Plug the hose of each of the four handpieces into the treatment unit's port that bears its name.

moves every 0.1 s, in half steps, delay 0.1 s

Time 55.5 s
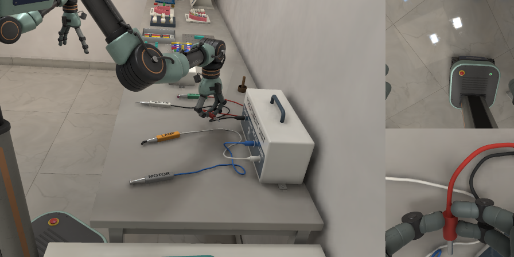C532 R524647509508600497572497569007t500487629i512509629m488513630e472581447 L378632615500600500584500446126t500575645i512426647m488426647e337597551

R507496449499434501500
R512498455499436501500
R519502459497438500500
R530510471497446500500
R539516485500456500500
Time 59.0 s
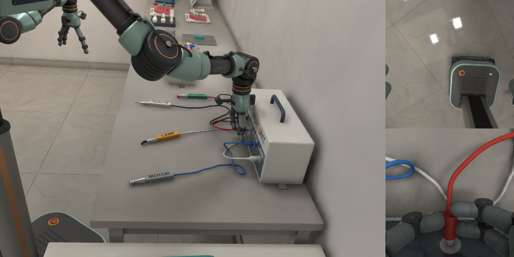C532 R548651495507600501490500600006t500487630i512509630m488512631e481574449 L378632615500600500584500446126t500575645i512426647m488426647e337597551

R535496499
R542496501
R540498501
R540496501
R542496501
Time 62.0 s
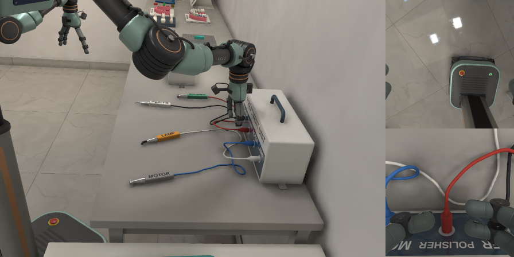C532 R542641496508600501490500600028t500477630i512522631m488522630e482568440 L378632615500600500584500446126t500575645i512426647m488426647e337597551

R415462523
R419466522
R424470522
R439474517
R457480510
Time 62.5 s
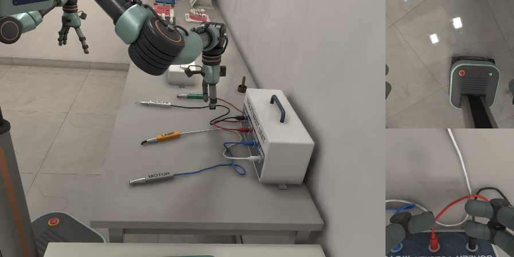C532 R520631502509600501490500600028t500477630i512522631m488522630e482562431 L378632615500600500584500446126t500575645i512426647m488426647e337597551

R473488506
R489494503
hold
R499498499
hold
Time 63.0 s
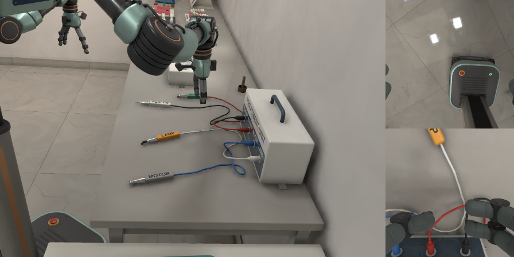C532 R514629504508600501490500600028t500477630i512522631m488522630e481561430 L378632615500600500584500446126t500575645i512426647m488426647e337597551

hold
hold
hold
hold
hold
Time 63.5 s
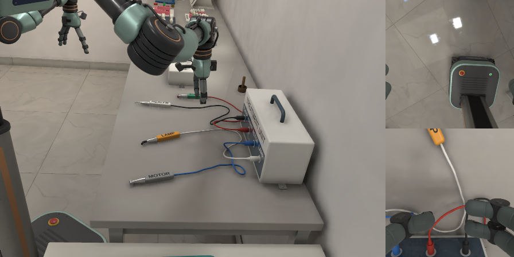C532 R514629504508600501490500600028t500477630i512522631m488522630e481561430 L378632615500600500584500446126t500575645i512426647m488426647e337597551

hold
hold
hold
hold
hold
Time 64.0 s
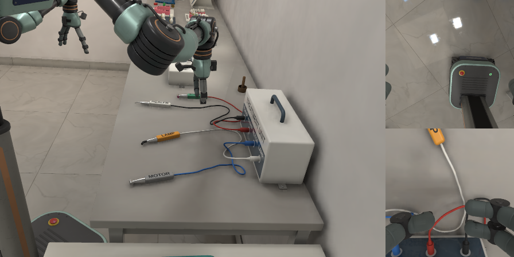C532 R514629504508600501490500600028t500477630i512522631m488522630e481561430 L378632615500600500584500446126t500575645i512426647m488426647e337597551

done
